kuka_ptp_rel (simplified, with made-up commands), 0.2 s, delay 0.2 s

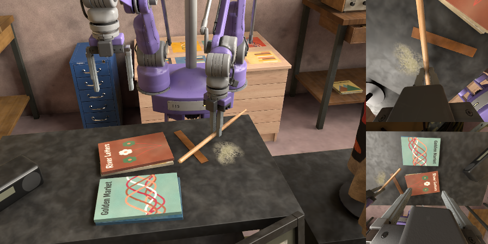R joints 7 28 60 1 82 -7, 538 -243 288, 0 0 -100, 0 -100 0, 80. L joints -15 14 113 -2 82 -27, 427 51 51, 0 0 -100, -67 -74 0, 13. Torso joints 277. Camera 1355 -79 686, -84 2 -54, 4 100 -3

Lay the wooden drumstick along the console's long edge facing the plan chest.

R: PTP_REL {A1 0.02, A2 -0.11, A3 0.05, A4 0.01, A5 -0.02, A6 -0.03}
L: PTP_REL {A1 -5.31, A2 -2.53, A3 1.95, A4 -0.80, A5 0.17, A6 -7.55}
L: GRIP(0.0)
